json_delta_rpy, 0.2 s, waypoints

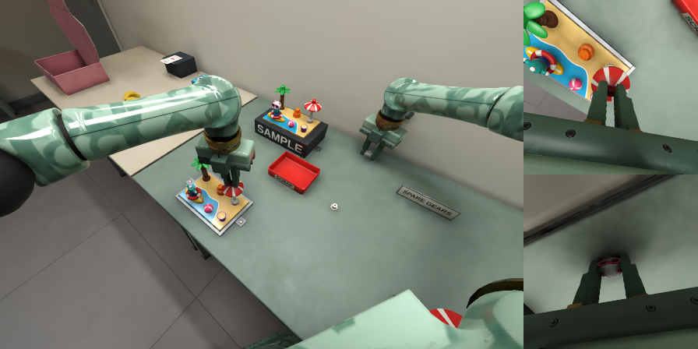R 520 -533 12, 1 1 -100, -94 -35 -1, 27. L 492 -64 103, -1 0 -100, -55 -84 1, 11. Base. Head -20 50. Camera 178 -26 497, 60 -22 -77, -34 -94 0

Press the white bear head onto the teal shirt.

{"right": {"position": {"x": 0.1, "y": -0.1, "z": -0.6}, "rotation": {"roll": 0.0, "pitch": -0.1, "yaw": 0.0}, "grip": 0.00}, "left": {"position": {"x": -0.4, "y": 0.1, "z": -5.6}, "rotation": {"roll": 0.0, "pitch": -0.1, "yaw": 0.0}, "grip": 0.00}, "base": {"forward": 0.2, "left": 0.1, "turn_left": 0.0}}
